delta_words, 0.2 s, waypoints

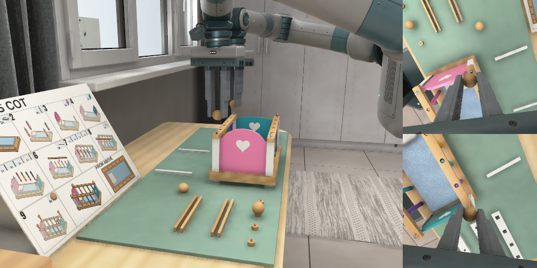R 106 192 1187, 0 100 0, -62 1 78, 25. L 41 176 923, 1 100 -1, -88 1 48, 25. Base. Camera 374, 0 24 97, 100 0 0

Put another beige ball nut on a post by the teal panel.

R down 3 tipaway 0 close 10 L left 2 down 18 away 3 ccw 2 close 10 B500500500
